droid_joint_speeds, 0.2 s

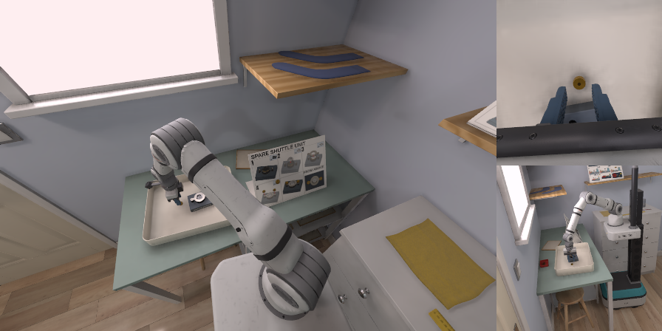R joints -37 57 88 0 35 -55, 540 361 52, 0 0 -100, 100 2 0, 34. Torso joints 598. Base. Head -14 48. Camera 0 131 828, 65 -16 -74, -24 -97 0

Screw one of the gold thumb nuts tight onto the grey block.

[0.00, 0.06, -0.03, 0.00, -0.02, 0.00, 0.73, -0.001, 0.000, 0.000, 0.00, 0.00, 0.00]
